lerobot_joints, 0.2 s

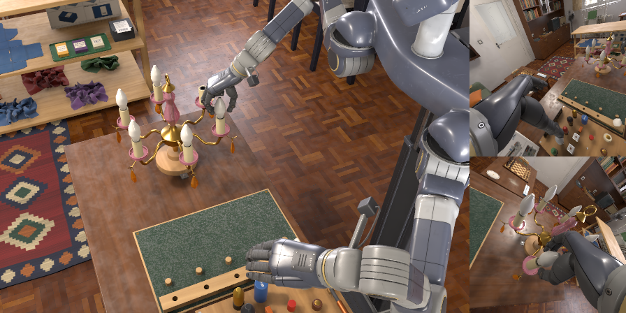R joints 92 102 -99 124 63 -54 59, 403 -355 238, -1 -2 -100, 97 -25 0, 37, tips 16 21 124, 23 73 125, 5 72 125, -10 40 60, -22 40 54. L joints 50 72 -19 79 85 -111 -6, 485 309 433, -7 -41 -91, -85 50 -16, 96, tips 15 12 123, 21 -106 124, 4 -106 125, -13 -107 122, -28 -104 102. Torso joints 641. Base. Camera 733 751 1217, -22 -66 -72, -95 32 0
{"right_j1.pos": 92.2, "right_j2.pos": 102.2, "right_j3.pos": -98.7, "right_j4.pos": 124.2, "right_j5.pos": 62.7, "right_j6.pos": -53.5, "right_j7.pos": 59.2, "right_grip.pos": 38, "right_thumb_x.pos": 15.7, "right_thumb_y.pos": 20.9, "right_thumb_z.pos": 124.1, "right_index_x.pos": 23.4, "right_index_y.pos": 72.7, "right_index_z.pos": 125.2, "right_middle_x.pos": 5.4, "right_middle_y.pos": 72.3, "right_middle_z.pos": 125.3, "right_ring_x.pos": -10.0, "right_ring_y.pos": 40.4, "right_ring_z.pos": 60.3, "right_little_x.pos": -21.6, "right_little_y.pos": 39.8, "right_little_z.pos": 53.9, "left_j1.pos": 50.3, "left_j2.pos": 71.7, "left_j3.pos": -19.2, "left_j4.pos": 78.5, "left_j5.pos": 84.8, "left_j6.pos": -111.1, "left_j7.pos": -6.0, "left_grip.pos": 100, "left_thumb_x.pos": 15.1, "left_thumb_y.pos": 12.0, "left_thumb_z.pos": 123.1, "left_index_x.pos": 21.1, "left_index_y.pos": -105.7, "left_index_z.pos": 124.2, "left_middle_x.pos": 4.0, "left_middle_y.pos": -106.2, "left_middle_z.pos": 125.3, "left_ring_x.pos": -12.5, "left_ring_y.pos": -106.9, "left_ring_z.pos": 121.5, "left_little_x.pos": -28.1, "left_little_y.pos": -104.4, "left_little_z.pos": 102.2, "t1.pos": 640.9, "forward.pos": 0.0, "left.pos": 0.0, "turn_left.pos": 0.0}

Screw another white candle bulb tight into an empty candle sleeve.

{"right_j1.pos": 96.6, "right_j2.pos": 102.3, "right_j3.pos": -99.2, "right_j4.pos": 119.8, "right_j5.pos": 78.8, "right_j6.pos": -42.1, "right_j7.pos": 28.2, "right_grip.pos": 40, "right_thumb_x.pos": 14.7, "right_thumb_y.pos": 19.9, "right_thumb_z.pos": 124.0, "right_index_x.pos": 23.5, "right_index_y.pos": 72.4, "right_index_z.pos": 125.2, "right_middle_x.pos": 5.9, "right_middle_y.pos": 72.8, "right_middle_z.pos": 125.4, "right_ring_x.pos": -10.1, "right_ring_y.pos": 40.6, "right_ring_z.pos": 61.9, "right_little_x.pos": -21.2, "right_little_y.pos": 38.5, "right_little_z.pos": 56.6, "left_j1.pos": 50.2, "left_j2.pos": 71.7, "left_j3.pos": -19.3, "left_j4.pos": 78.5, "left_j5.pos": 84.8, "left_j6.pos": -111.1, "left_j7.pos": -6.0, "left_grip.pos": 100, "left_thumb_x.pos": 15.1, "left_thumb_y.pos": 12.0, "left_thumb_z.pos": 123.1, "left_index_x.pos": 21.1, "left_index_y.pos": -105.7, "left_index_z.pos": 124.2, "left_middle_x.pos": 4.0, "left_middle_y.pos": -106.2, "left_middle_z.pos": 125.3, "left_ring_x.pos": -12.5, "left_ring_y.pos": -106.9, "left_ring_z.pos": 121.5, "left_little_x.pos": -28.1, "left_little_y.pos": -104.4, "left_little_z.pos": 102.2, "t1.pos": 640.8, "forward.pos": -0.1, "left.pos": 0.0, "turn_left.pos": 0.0}
